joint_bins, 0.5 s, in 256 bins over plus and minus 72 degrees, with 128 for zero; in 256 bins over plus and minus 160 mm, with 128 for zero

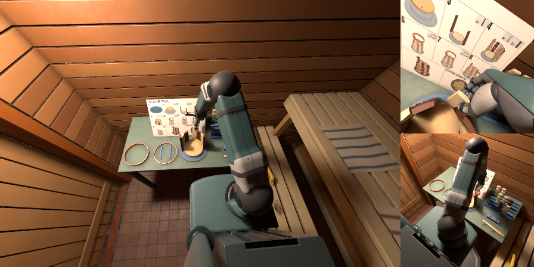R joints -15 52 99 15 31, 561 163 941, -38 22 -90, 88 -20 -43, 16, tips 15 32 124, 24 63 125, 6 62 125. Torso joints 807. Base. Head -4 58. Camera 9 169 1744, 53 -4 -85, -7 -100 0

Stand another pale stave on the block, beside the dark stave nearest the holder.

126 125 135 124 130 74 128 124 128 128 133 128 128 133 128 128 128 128 128 128 128
